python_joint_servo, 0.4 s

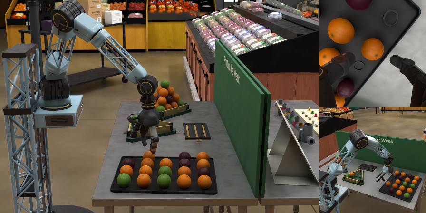R joints 70 35 40 110 -31 46 -125, 535 -388 92, 0 0 -100, -39 92 0, 67, tips 0 -46 176, 30 122 159, 0 44 178, -30 124 157. Torso joints 486. Base. Camera 487 -2325 845, 5 96 -28, 100 -5 -1
arm.servo_j([1.223, 0.615, 0.696, 1.926, -0.545, 0.796, -2.189])
arm.gripper.move(0.067)
arm.move_thumb(0.000, -0.046, 0.176)
arm.move_index(0.030, 0.122, 0.159)
arm.move_middle(0.000, 0.044, 0.178)
arm.move_ring(-0.030, 0.124, 0.157)
torso.move(0.486)
base.move(0.000, 0.000, 0.000)

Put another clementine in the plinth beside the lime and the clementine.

arm.servo_j([1.184, 0.670, 0.645, 1.939, -0.596, 0.729, -2.149])
arm.gripper.move(0.054)
arm.move_thumb(0.000, -0.039, 0.176)
arm.move_index(0.030, 0.125, 0.157)
arm.move_middle(0.000, 0.037, 0.178)
arm.move_ring(-0.030, 0.125, 0.157)
